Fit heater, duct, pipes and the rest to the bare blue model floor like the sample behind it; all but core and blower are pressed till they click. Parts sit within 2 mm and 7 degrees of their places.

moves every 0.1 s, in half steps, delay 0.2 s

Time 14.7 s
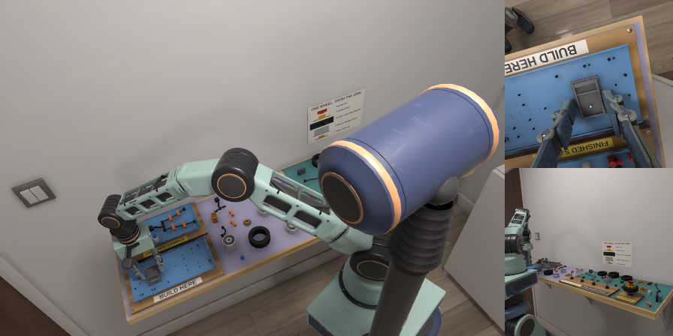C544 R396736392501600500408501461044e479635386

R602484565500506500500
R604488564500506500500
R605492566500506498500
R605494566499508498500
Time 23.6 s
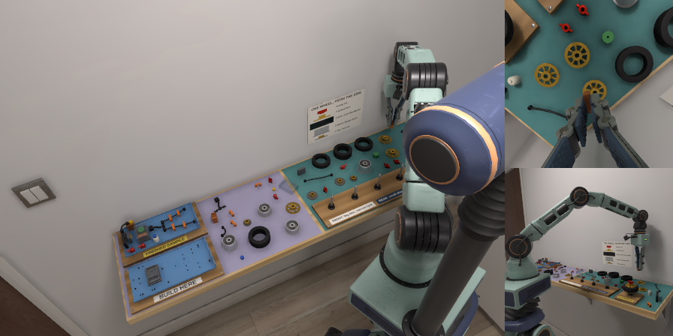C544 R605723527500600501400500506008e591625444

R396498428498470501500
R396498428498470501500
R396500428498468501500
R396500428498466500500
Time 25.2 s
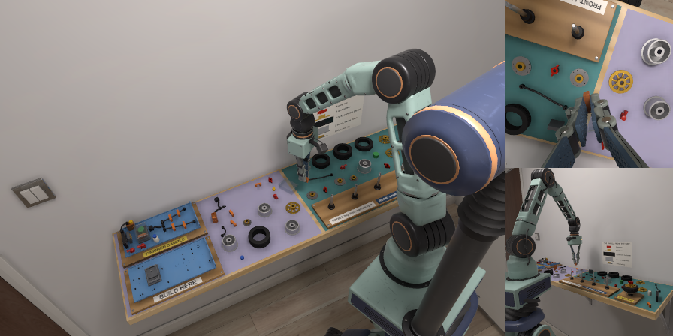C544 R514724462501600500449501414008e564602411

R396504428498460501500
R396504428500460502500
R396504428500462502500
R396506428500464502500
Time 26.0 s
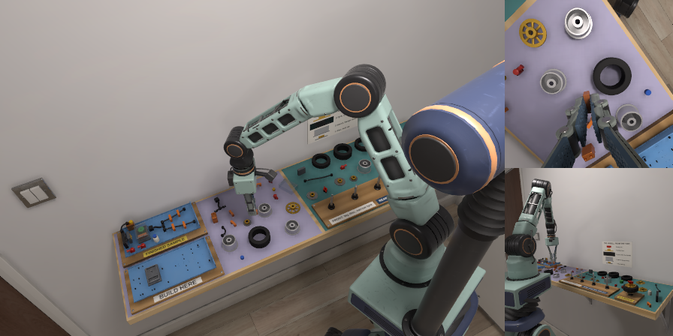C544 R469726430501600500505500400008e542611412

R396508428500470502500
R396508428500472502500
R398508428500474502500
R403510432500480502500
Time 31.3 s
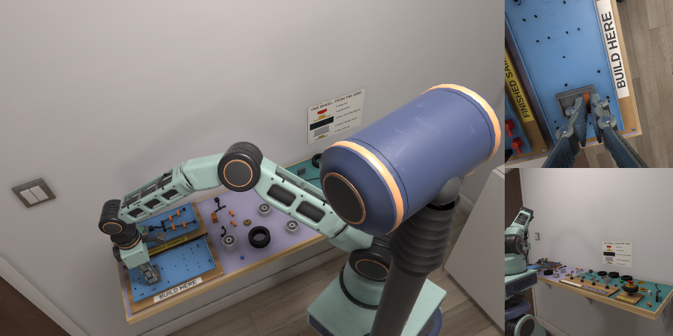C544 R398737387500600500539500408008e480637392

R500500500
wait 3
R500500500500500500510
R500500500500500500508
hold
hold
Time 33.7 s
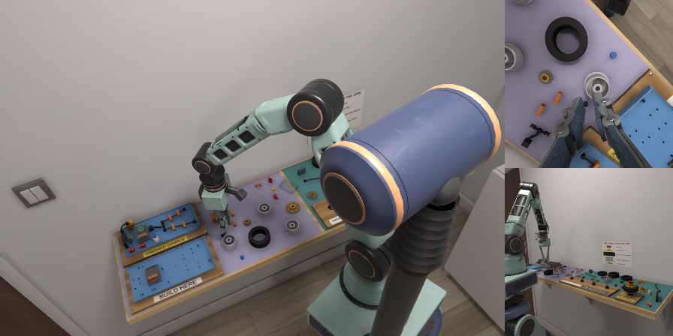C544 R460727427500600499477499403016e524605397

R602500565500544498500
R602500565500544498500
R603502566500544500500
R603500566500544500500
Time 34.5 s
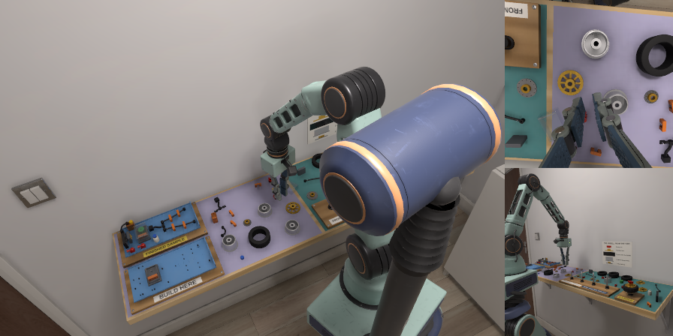C544 R505728456499600499421499439016e540601398

R602502565500544498500
R602504565500542498500
R603504566500542498500
R602504565502540499500
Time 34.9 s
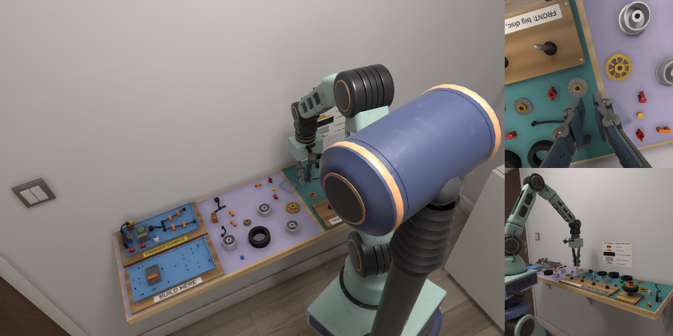C544 R528728470499600499405499468016e545604404

R602504565502540499500
R605504568500538500500
R603504568500538500500
R603506566502536499500
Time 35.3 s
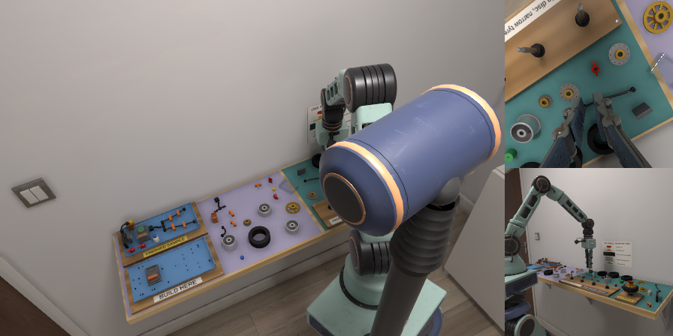C544 R550729485499600499400499498016e551609413

R603506566502534499500
R603506566500530498500
R602508565500528498500
R600510565502526499500
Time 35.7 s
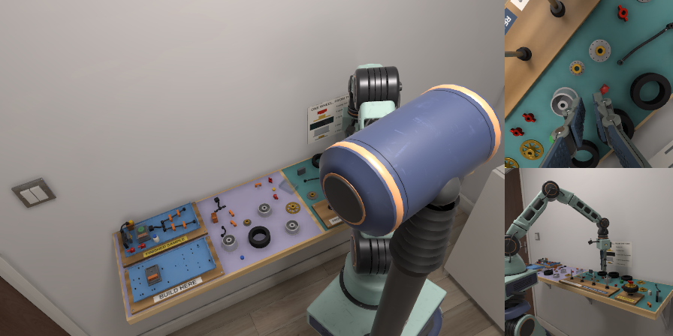C544 R573730499499600499403500523016e558617424

R591512559502520499500
R570512543
R544512529
R520506513502500500500
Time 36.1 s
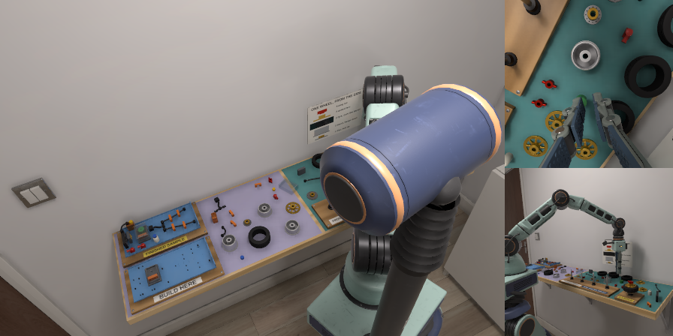C544 R592733511500600499407500537016e567630434

hold
hold
hold
hold
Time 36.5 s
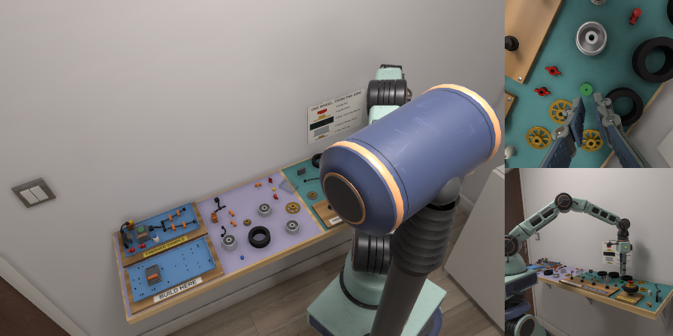C544 R595733513499600500407499537016e568632435

R499510496500500498517
R498520491
R498524489500500500500
R500522490
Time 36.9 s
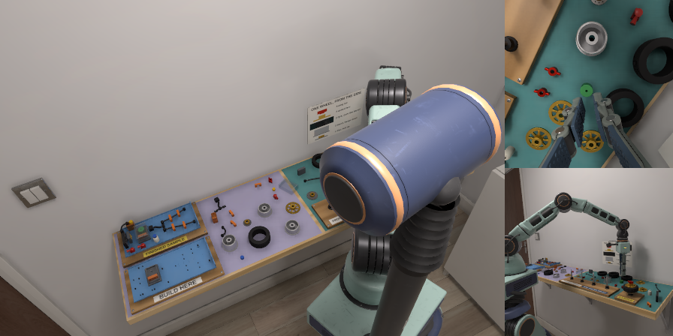C544 R594736512500600500407500537023e568631435

R500526492
R499528498
R498528500
R500522500
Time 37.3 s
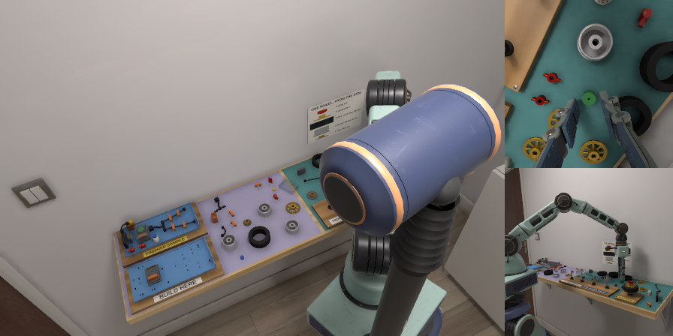C544 R594741511500600500407500537033e568632436

R500512500
hold
R500500500
hold
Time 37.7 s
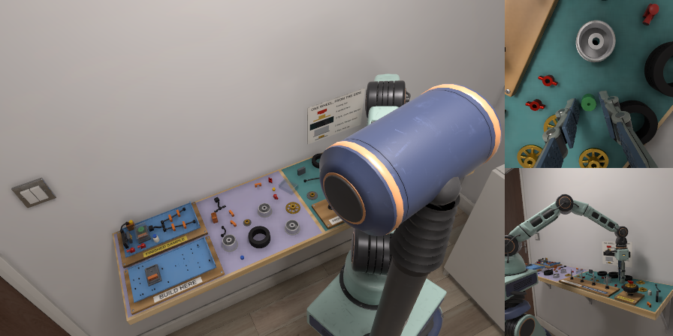C544 R594744511500600500407500537033e568634437

R500498500500500500477
R500500500
hold
hold
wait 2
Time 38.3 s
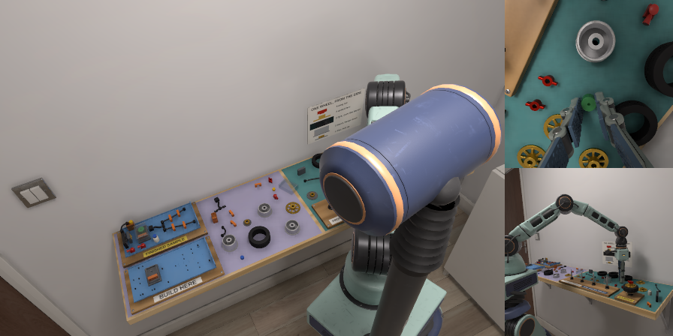C544 R594744511500600500407500537021e568634437

R500496500
R500474500
R500444500
R498412500e500466473
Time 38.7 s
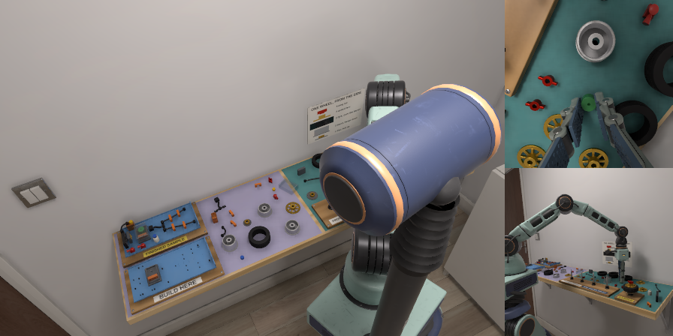C544 R594743511500600500407500537020e568633436

R489400493
R453426472498498500500
R411464450500494500500
R394488438500490500500
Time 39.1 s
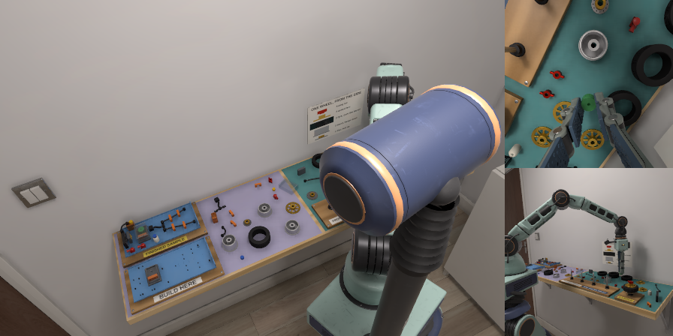C544 R592725509500600501407500537020e565623429

R394492436498488500500
R396496438498486501500
R393498439498486501500
R394500438498486501500
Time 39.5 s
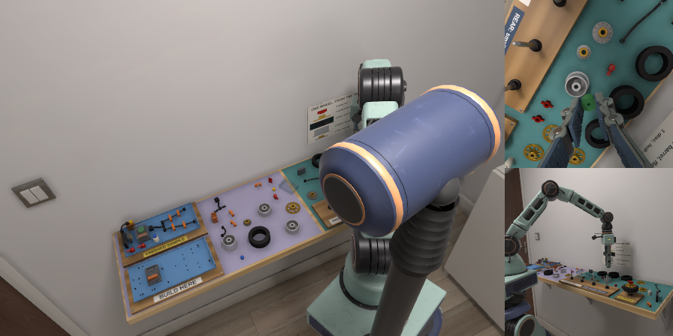C544 R570722496500600501404500530020e555611417

R394500438498484500500
R394500438500482500500
R394500438500482502500
R396502438498482501500
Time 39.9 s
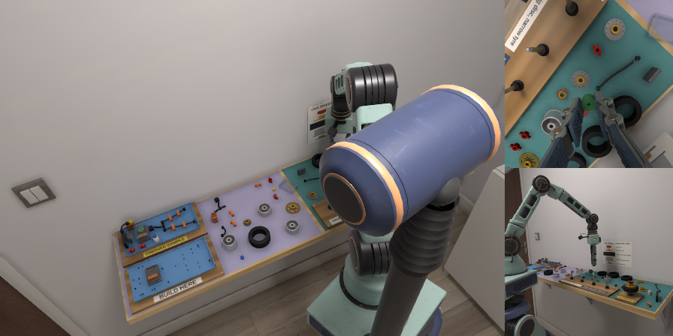C544 R546722482500600501402500518020e547605406

R394502438498482500500
R396502438498482500500
R396502438500480502500
R393504439500480502500
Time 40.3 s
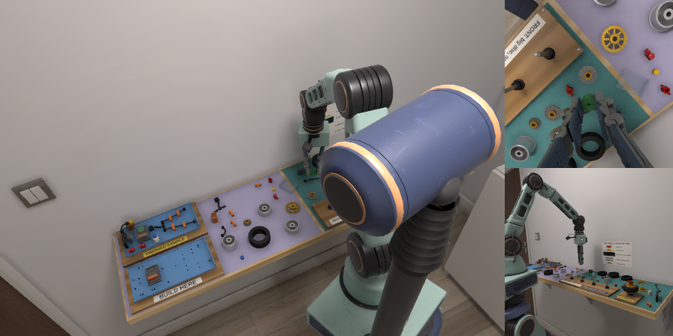C544 R523722469501600500400501505020e541601398

R395502440500480502500
R394504438500480502500
R396504438500480500500
R394506438498480500500
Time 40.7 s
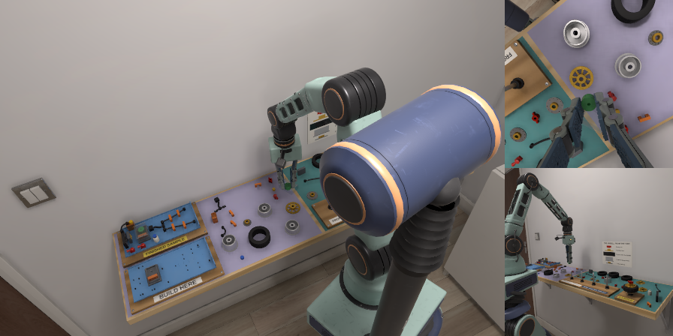C544 R500723455500600501401500489020e536601394

R395506440498480501500
R393504439500480502500e466510506
R396504438500480502500
R393506439500480502500
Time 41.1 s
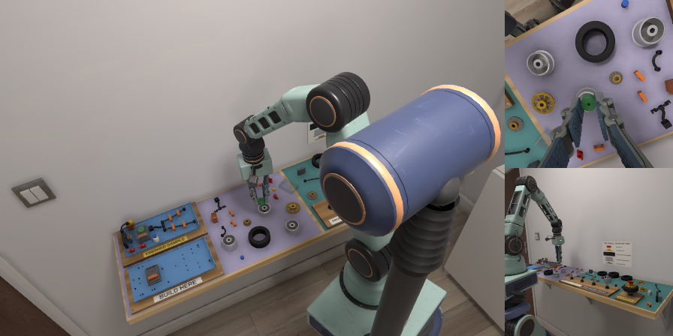C544 R476724441501600500403501474020e528602394

R393508439500482502500
R393506439500482502500
R395506440500482502500
R394508438500482502500
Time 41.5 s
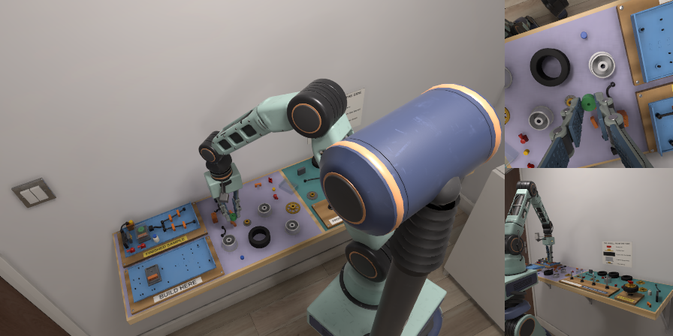C544 R453725427500600500408500461020e516607394

R394508438500484500500
R393508439502484500500
R393510439501486502500
R392512437499486504500
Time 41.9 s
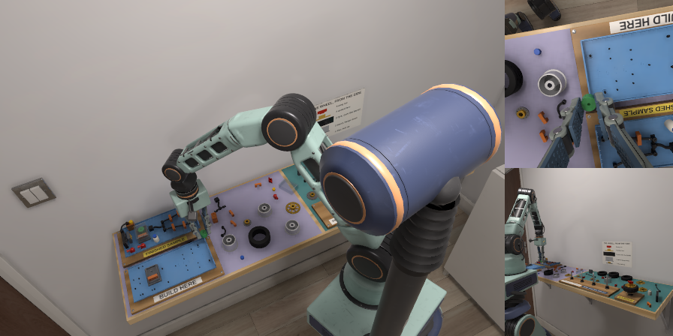C544 R430727414501600500414501449020e502615393

R395512440500486502500
R402514444500490502500
R414516448500492502500
R439518465
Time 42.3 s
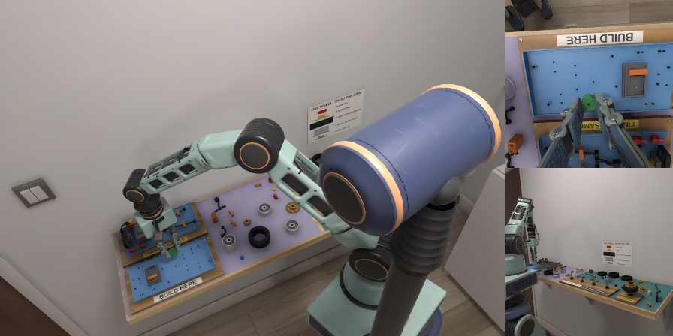C544 R407729400501600500420501440020e486628389

R462520479
R481512491
hold
R500500500
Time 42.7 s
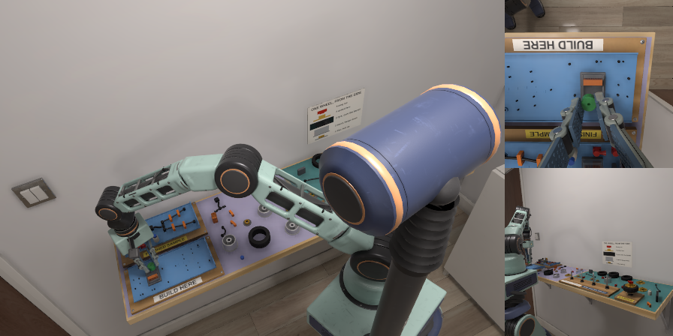C544 R395733393501600500421500438020e478637386

hold
R500500500
hold
hold
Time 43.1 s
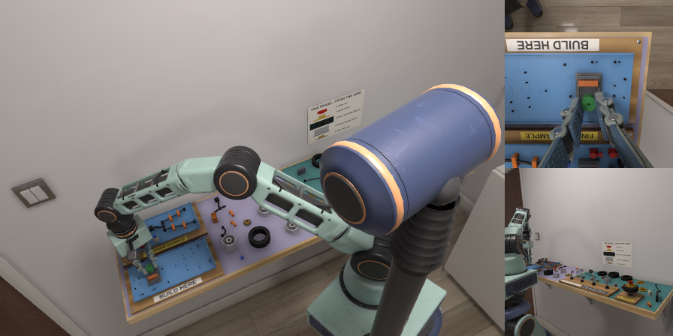C544 R395733393500600500421500438020e479636386

R500502500
R500504502
R500506502
R500506500
R500506500
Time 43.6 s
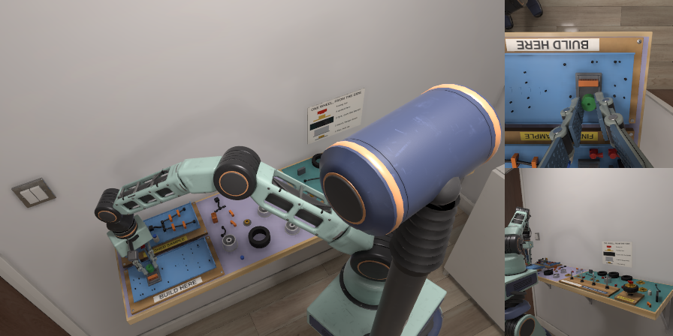C544 R395734393500600500421500438020e478637387

R500506500
R502504500
R504504499
R501504502
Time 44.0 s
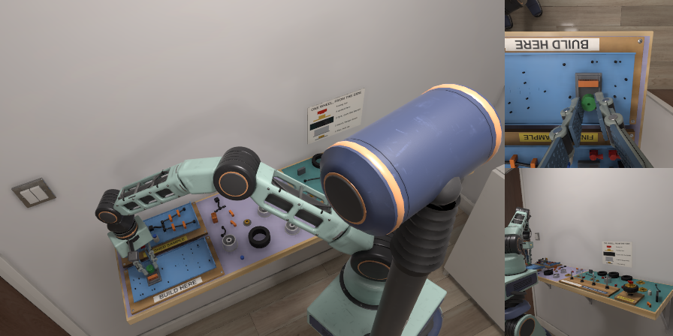C544 R395735393500600500421500438020e478637387

R497500503
R496500501
R497500497
R500504498
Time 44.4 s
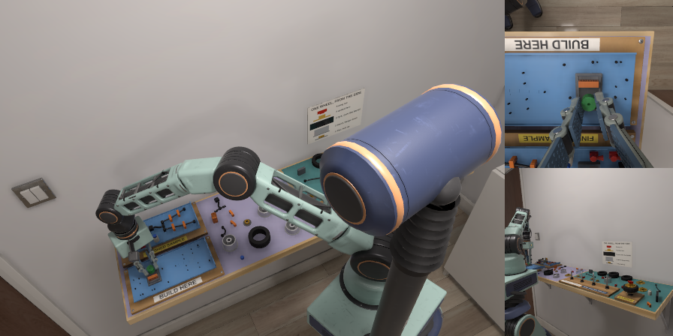C544 R395735393500600499421500438020e478638387

R502506500
R501510502
R500512502
hold
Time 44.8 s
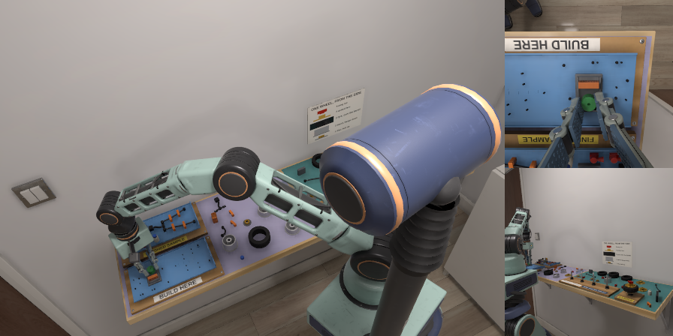C544 R395736393500600500421500438020e478637387

hold
R500504500502500500510
R500504500502500500509
hold
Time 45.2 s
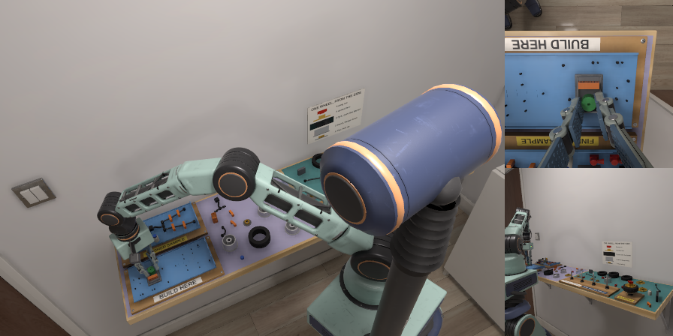C544 R395737393500600500421500438021e478638387

hold
R498498500
R498476500
R505454503
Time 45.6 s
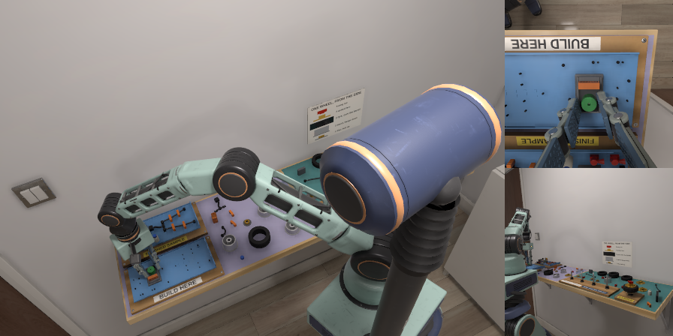C544 R395737393500600500421500438029e478638386

R537450527e536458521
R571464554498498500500e558440534
R589476573498496500500e567436537
R597486577e570442533
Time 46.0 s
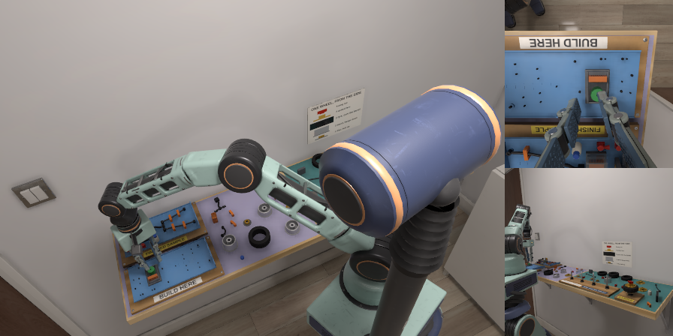C544 R403729399500600500422500438029e485629390

R599494575500496498500e567452530
R599496575500494498500
R597498575500494498500
R597500577500494498500
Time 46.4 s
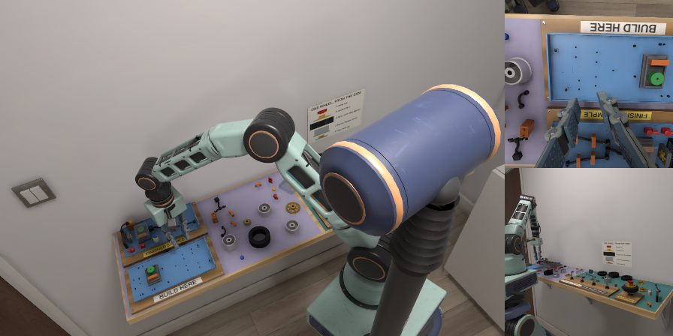C544 R424726416499600500424500435029e501617396

R597502577499494498500
R597502575498494500500
R595502574500494500500
R597504575500494498500
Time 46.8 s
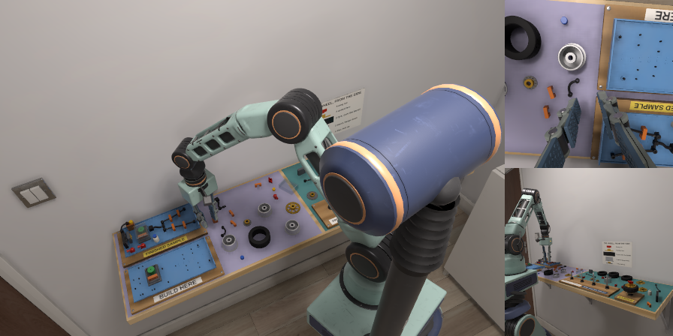C544 R445727433499600500427499432029e514611401

R599504577500494498500
R597506577500494498500
R595506574500494500500
R595508574500496500500
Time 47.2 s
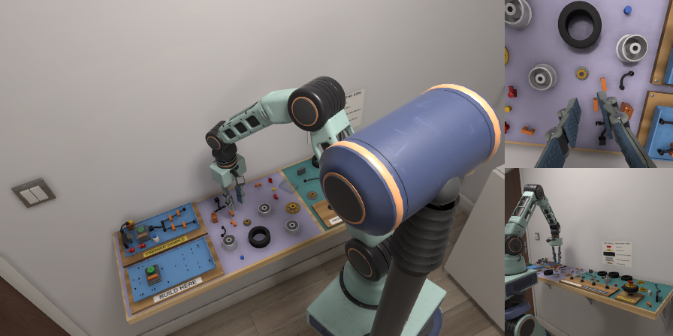C544 R466728450500600500430500428029e525608405

R599508577500496498500
R597510575500494498500
R595512574e543510533
R588512570500496500500
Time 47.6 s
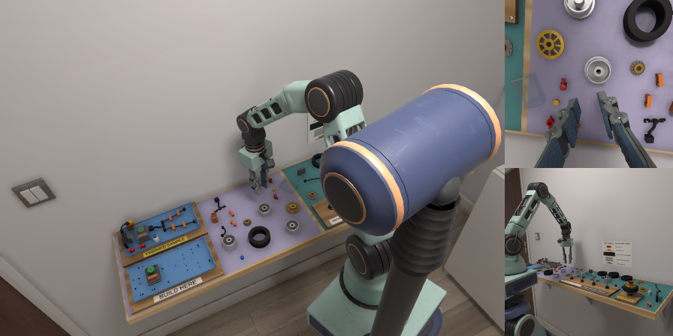C544 R488729466500600500433500426029e533609410

R569516554
R547516536
R522510518
R507504506
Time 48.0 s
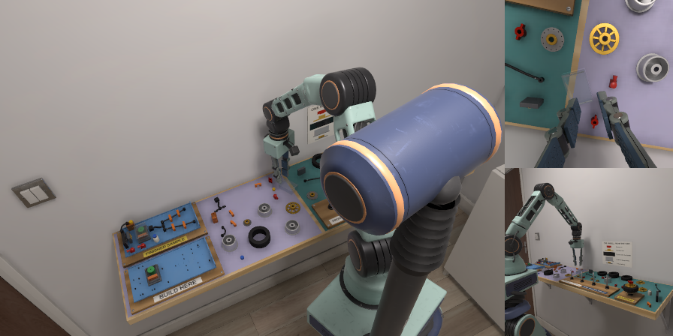C544 R503733478499600499435499424029e540612417

R500500502
hold
R500500500502500500524
R503508497
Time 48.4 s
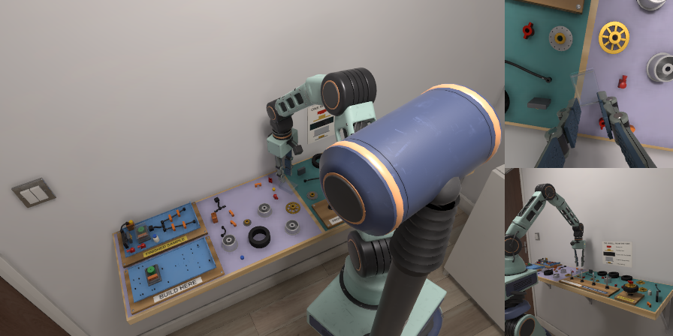C544 R504733479500600500434499424029e540612417

R505516495
R507522496
R507522496
R507520496
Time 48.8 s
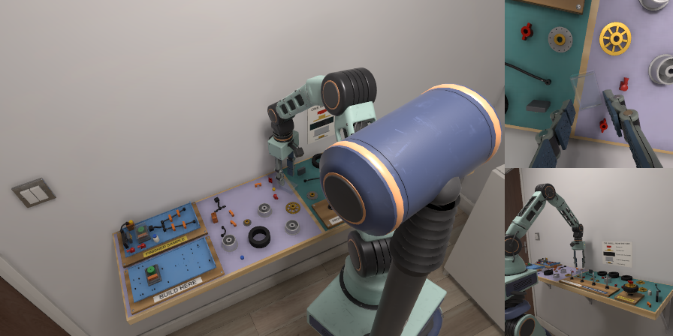C544 R505736478499600500434500424053e541612418

R505522495
R503528497500502500500
R500532498
R500520500
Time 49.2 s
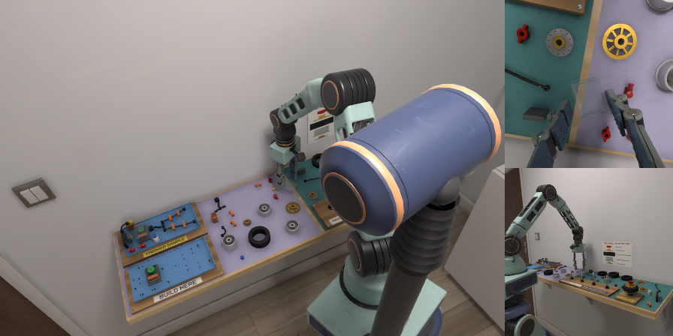C544 R506741477500600500434500425053e540614419

hold
hold
hold
R500500500500500500476
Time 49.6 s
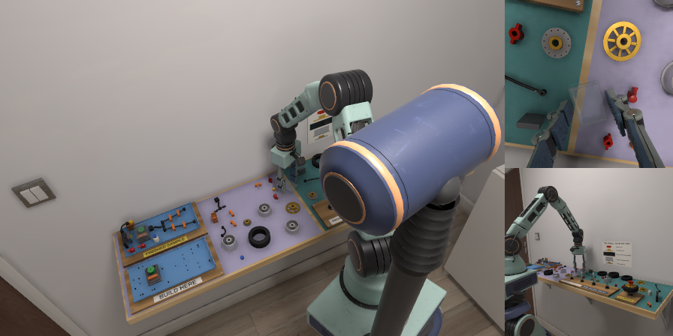C544 R506744477500600500434500425053e540615421

hold
hold
hold
hold
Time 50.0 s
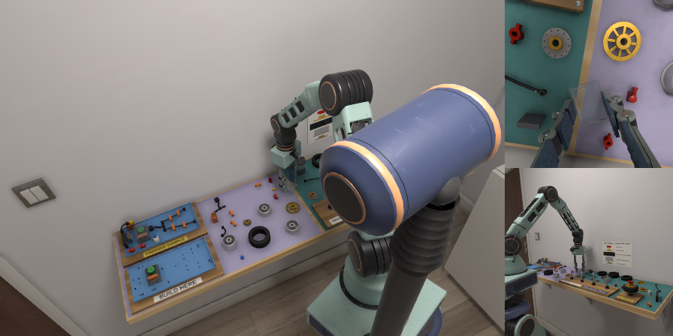C544 R506744477500600500434500425041e540615421

hold
R500496500
R500474500
R498444500
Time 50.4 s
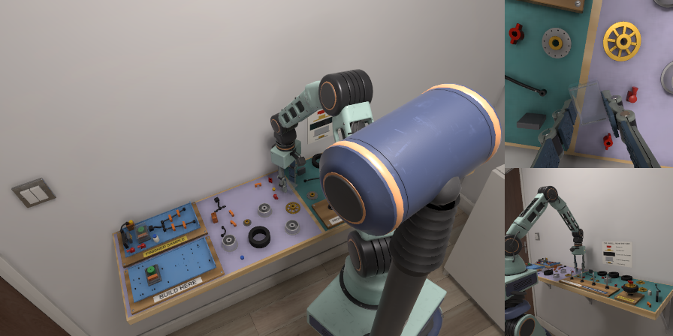C544 R506744477500600500434500425041e540615420

R495414497
R484402488
R450426461499502498500
R417464435499506498500
